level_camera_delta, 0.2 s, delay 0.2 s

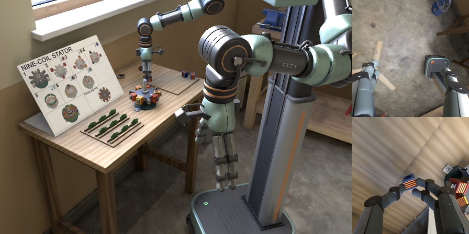R -114 763 1542, 3 100 -2, 13 -2 -99, 15, tips 0 -18 145, 12 19 147, -12 10 144. L 90 460 556, 0 100 0, -29 0 96, 126, tips 0 75 145, 12 -74 147, -12 -74 147. Base. Camera 835, 2 54 84, 100 -4 0

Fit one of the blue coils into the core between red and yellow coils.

R420500411499557500485t500506498i500491497m500500500 L500500500500500500500 B500500500
